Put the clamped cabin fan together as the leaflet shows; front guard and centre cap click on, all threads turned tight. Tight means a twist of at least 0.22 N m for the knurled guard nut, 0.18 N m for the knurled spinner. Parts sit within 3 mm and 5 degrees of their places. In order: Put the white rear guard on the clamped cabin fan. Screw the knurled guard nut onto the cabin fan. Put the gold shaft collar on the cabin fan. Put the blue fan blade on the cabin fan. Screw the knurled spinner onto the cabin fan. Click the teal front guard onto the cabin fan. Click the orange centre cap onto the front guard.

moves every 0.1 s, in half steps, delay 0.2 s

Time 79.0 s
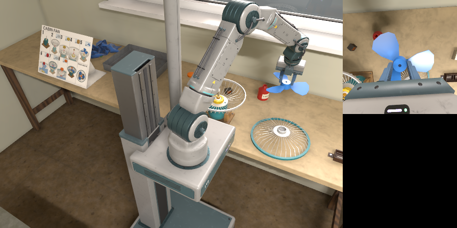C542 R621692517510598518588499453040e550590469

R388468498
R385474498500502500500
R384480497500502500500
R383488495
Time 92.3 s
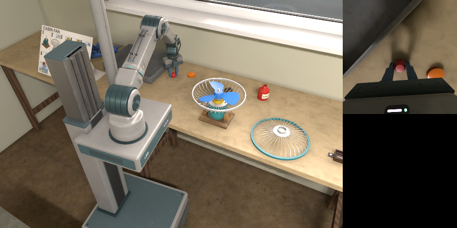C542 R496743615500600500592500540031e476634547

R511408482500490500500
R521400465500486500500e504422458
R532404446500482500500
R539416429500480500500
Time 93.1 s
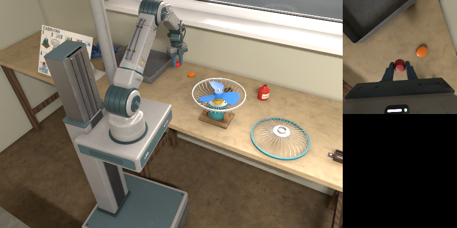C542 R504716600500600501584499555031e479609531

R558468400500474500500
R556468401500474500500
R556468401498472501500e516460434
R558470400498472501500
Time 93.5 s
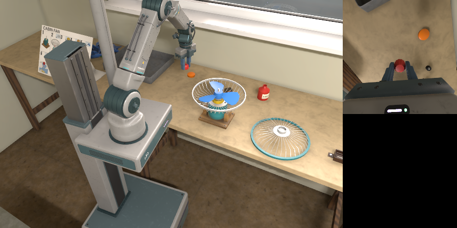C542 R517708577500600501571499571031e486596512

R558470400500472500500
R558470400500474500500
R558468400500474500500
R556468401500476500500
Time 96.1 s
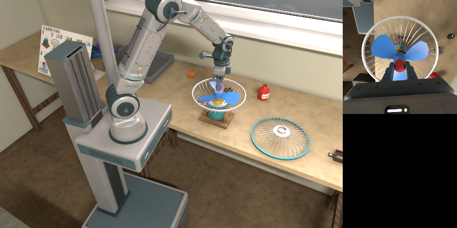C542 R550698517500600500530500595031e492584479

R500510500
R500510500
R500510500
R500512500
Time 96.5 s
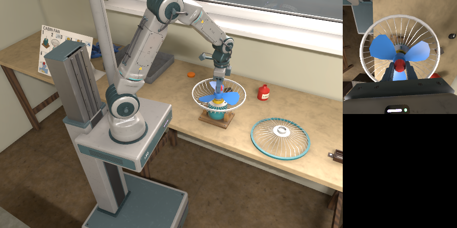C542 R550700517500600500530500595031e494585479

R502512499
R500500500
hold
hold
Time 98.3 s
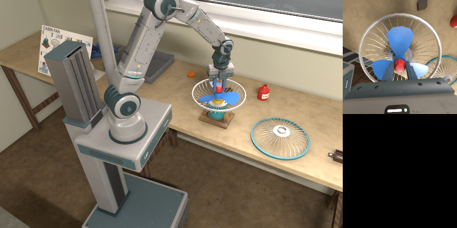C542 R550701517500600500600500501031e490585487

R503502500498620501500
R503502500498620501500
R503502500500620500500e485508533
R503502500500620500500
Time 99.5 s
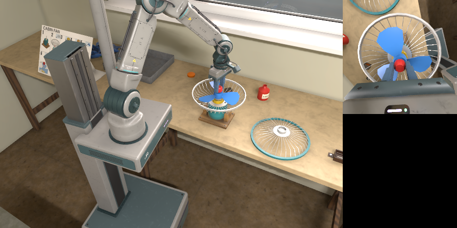C542 R549701517500600501416501445031e480589507

R503502498498620501500
R502502499498620501500
R502502499498612501500
R502500499498574501500
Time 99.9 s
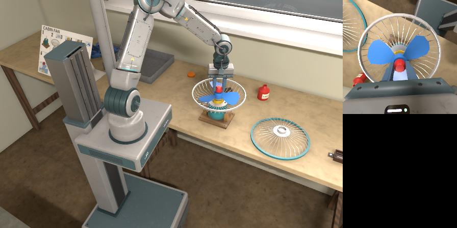C542 R549701517500600501401500514031e478592513

R502500499500532500500
hold
hold
R502500499500500500512
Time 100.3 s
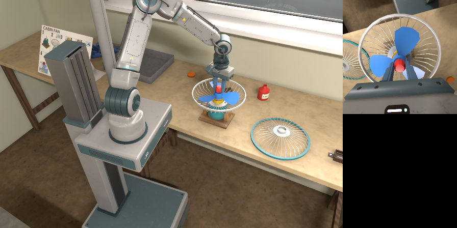C542 R549701517500600501422500563031e476595518

hold
hold
hold
R500500500500498500500
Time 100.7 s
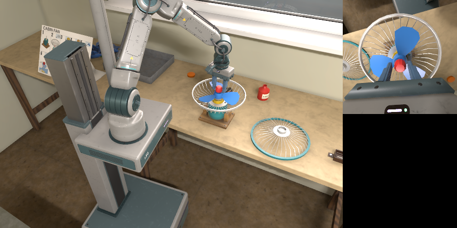C542 R550701517500600500422500563043e476595518

R500500500500484500500
R500500500500464500500
R499498498500430500500
R499500498500402500500e513484471
R502500499500386500500
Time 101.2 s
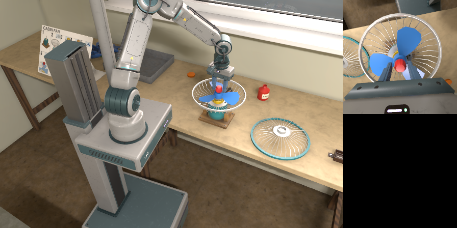C542 R550701517500600500416500554043e476594517

R500500500500382500500
R500498500500382500500
R499500498501382502500
R500500500501382502500
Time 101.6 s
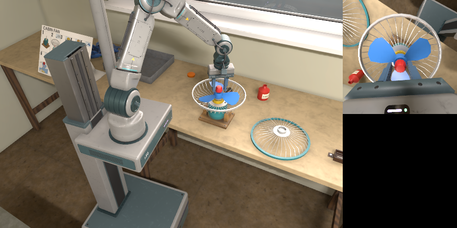C542 R550701517500600500401500483043e479591510

R500500500501382502500e515490469
R500498500500382500500
R500500500500382500500
R500500500500382500500
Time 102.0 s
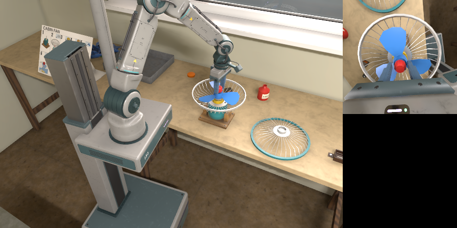C542 R550701517500600500446500416043e483588503

R499500498501382502500
R499500498501382502500
R500500500503382500500e514494475
R500498500502382499500
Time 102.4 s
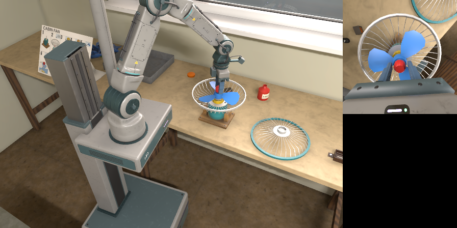C542 R550701517500600500535500406043e487586495

R498498501500382500500
R500500500500382500500
R502500499501384502500
R500500500503384500500
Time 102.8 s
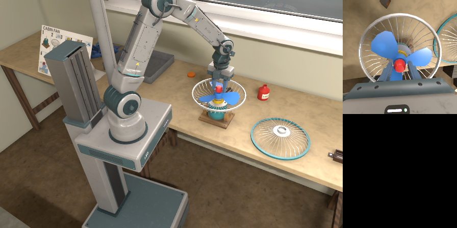C542 R550701517500600500588500453043e489585491

R499500498502382499500e511500477
R500500500502382499500
R500500500500382500500
R500500500500382500500
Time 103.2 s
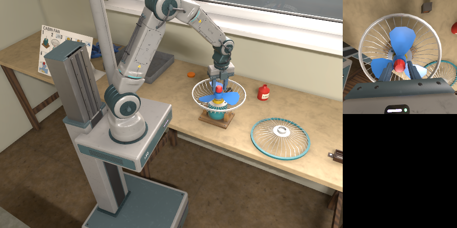C542 R550701517500600500591500542043e492585484

R499500498500390500500
R500500500500428500500
R500500500500470500500
hold
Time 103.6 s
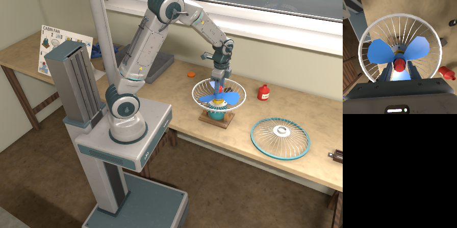C542 R550701517500600500542500591043e495585480

hold
hold
R500500500500500500460
R500500500500500500460
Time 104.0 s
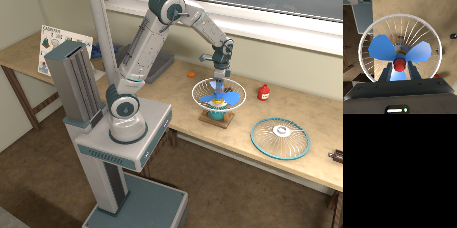C542 R550701517500600500530500595043e495586479

R500500500502500499469
hold
R500500500500524500500
R500500500500564500500
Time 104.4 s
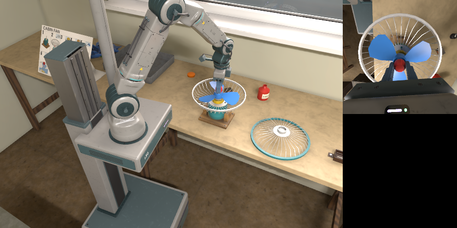C542 R550701517500600500530500595031e495586479

R500500500500598500500e485498526
R500500500500612500500
R500500500500612500500
R500500500500612500500
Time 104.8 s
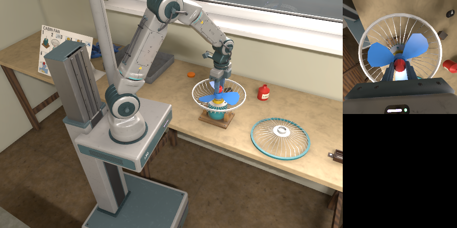C542 R550701517500600500570500571031e494585482

R500500500498612501500
R501500502498612501500
R501500502498612501500e485502531
R503500500498612501500
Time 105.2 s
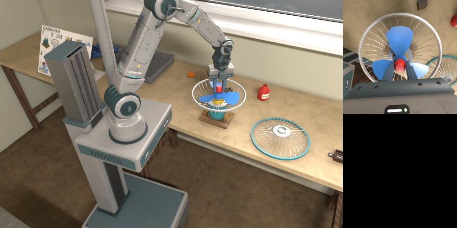C542 R550701517500600500600500491031e490585488

R503500500498612501500
R503500500500612500500
R503498500500614500500
R503498500500614500500
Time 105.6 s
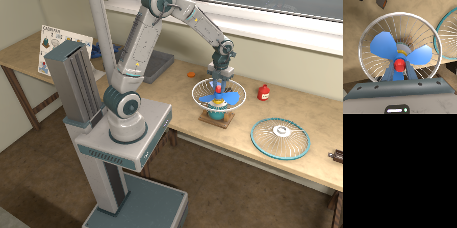C542 R549701517500600500572500430031e488586492

R503498500499612498500e485508533
R504498499497612500500
R504498499497612500500
R504498499497612500500
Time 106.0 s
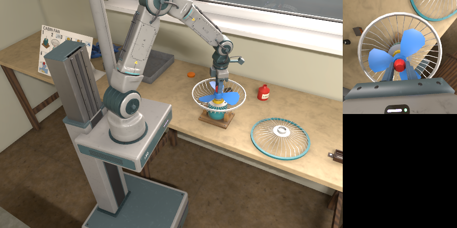C542 R549701517500600501502501400031e485586497

R504498499497612500500
R503498498497612500500e483514537
R503498498497612500500
R503498498497612500500
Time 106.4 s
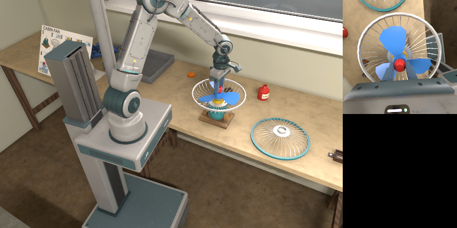C542 R549701517500600501424500435031e481589505

R503498498497614500500
R503498498498614501500e482520543
R503498498498612501500
R502498496498612501500
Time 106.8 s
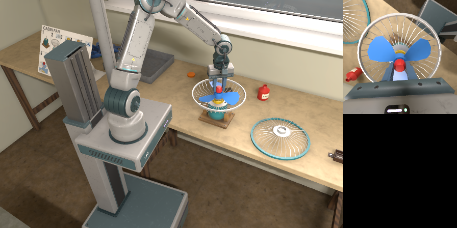C542 R549701517500600501400500508031e478592512

R502498496500590500500
R502498496500548500500
hold
hold
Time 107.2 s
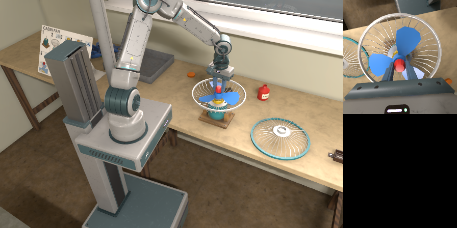C542 R550701517500600501421500562031e476595518

R500500500500500500500
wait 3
R500500497500500500512
hold
hold
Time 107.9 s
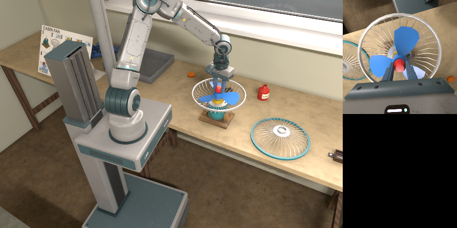C542 R550701517500600501423500563031e476595519

hold
R498500501500498500500
R500500500500486500500
R502500499500468500500
R502498499500436500500
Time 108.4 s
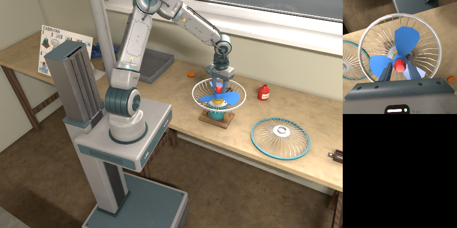C542 R550701517500600501422500563043e476595518

R500498500500406500500
R499500498500388500500
R499500498500384500500
R500500500500382500500e517484465
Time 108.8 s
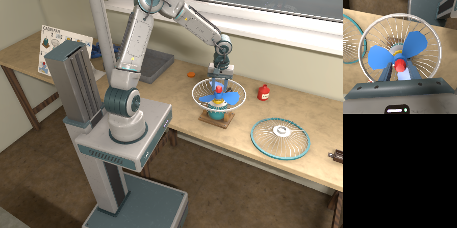C542 R550701517500600500400500507043e479592512

R500498500501382502500
R500500500501382502500
R502500499500382500500
R500500500500382500500
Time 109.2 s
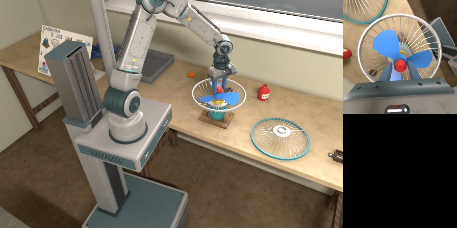C542 R550701517500600500427500432043e482588504

R500498500500382500500e514492472
R499500498501382502500
R499500498501382502500
R500500500501382502500
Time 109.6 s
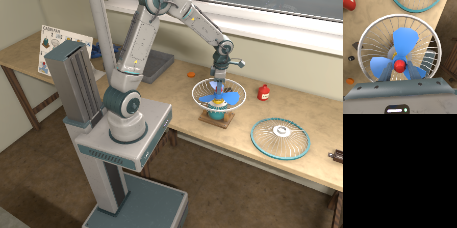C542 R550701517500600500490500400043e485587499

R500498500502382499500
R500498500502382499500e509496476
R499500498500384500500
R498502501500382500500
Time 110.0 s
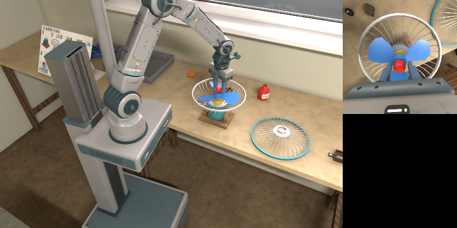C542 R550701517500600500566500425043e488586493

R500500500501382502500
R499498498501382502500
R500500500500382500500
R500500500502382499500e512500479
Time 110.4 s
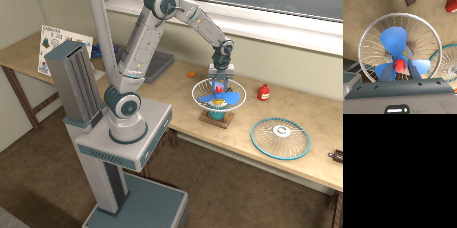C542 R550701517500600500600500498043e490585488

R500500500502382499500
R500500500501382502500
R500500500500386500500
R500500500500420500500
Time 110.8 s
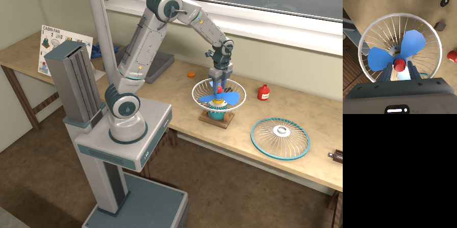C542 R550701517500600500569500572043e493585483

R500498500502464499500
hold
R500500500500500500500
hold
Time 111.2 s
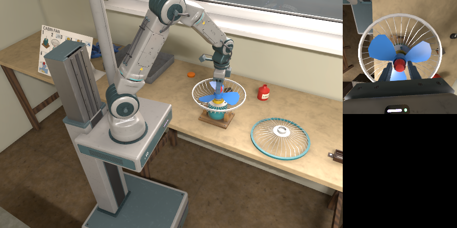C542 R550701517500600500530500595043e495586479

hold
R500500500500500500460
R500500500500500500460
R500500500500500500469
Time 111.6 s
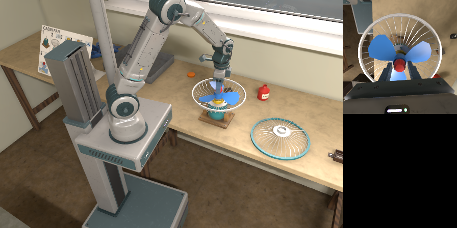C542 R550701517500600500530500595031e495586479

hold
R500500500500516500500
R500500500500556500500
R500500500500594500500
R500500500500610500500e483498527
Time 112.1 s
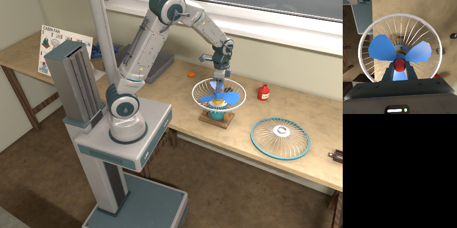C542 R550701517500600500533500594031e495586479

R500500500498612501500
R500500500498612501500
R500500500498612501500
R501500502498612501500
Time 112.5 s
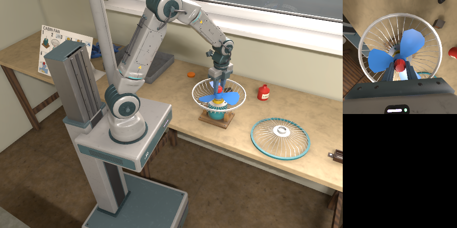C542 R550701517500600500586500551031e492585484

R503500500498612501500
R503500500498612501500e485504531
R503500500498612501500
R503500500498612501500
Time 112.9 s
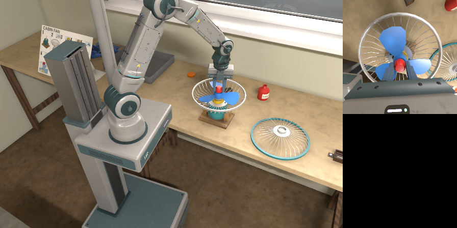C542 R549701517500600500597500476031e490585488

R503500500500612500500
R503500500500612500500
R503500500499612498500
R504500499499612498500e483506535
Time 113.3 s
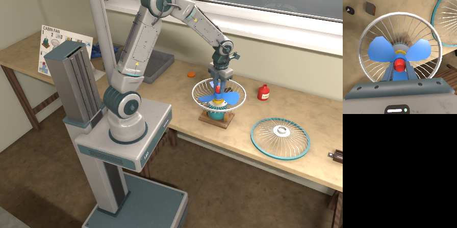C542 R549701517500600500552500414031e487586494

R504500499500614500500
R504498499497614500500
R504498499497612500500
R503498498497612500500
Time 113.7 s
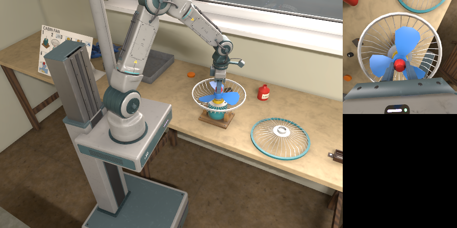C542 R549701517500600501476501403031e484587500

R503498498497612500500
R503498498497612500500e482516540
R503498498498612501500
R503498498498612501500
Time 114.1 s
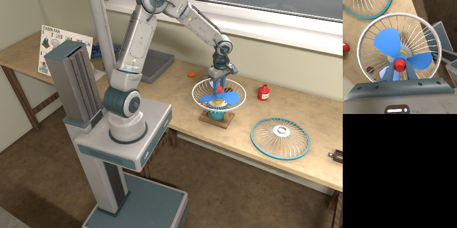C542 R549701517500600501415500448031e481589506

R503498498498612501500
R503498498498612501500e480526544
R503498498498596501500
R502498496498556501500
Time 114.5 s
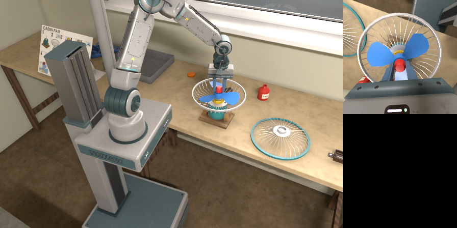C542 R550702517500600501405500532031e477593515

R500498497500520500500
hold
hold
R500498497500500500512
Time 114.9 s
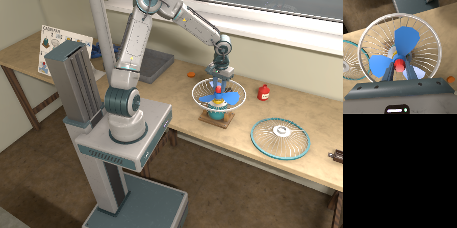C542 R550702517500600501422500563031e476595518

hold
hold
R500500500500486500500
R500502500500468500500
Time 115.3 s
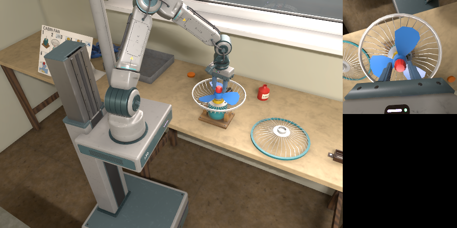C542 R550701517500600501422500563043e476595518

R500502500500436500500
R500502500500406500500
R500500500500388500500
R499498498500384500500
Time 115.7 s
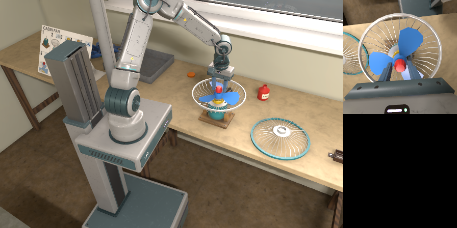C542 R550702517500600500410500545043e477594516

R500498500500382500500e517484465
R500500500501382502500
R500500500501382502500
R499500498500382500500
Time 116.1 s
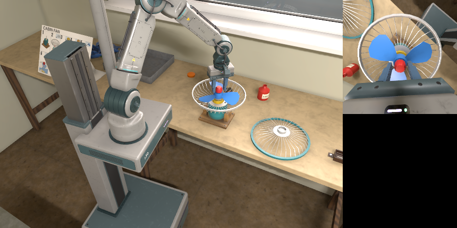C542 R550702517500600500406500467043e480590508

R499498498500382500500
R500500500500382500500e514492472
R502500499501382502500
R500500500501382502500
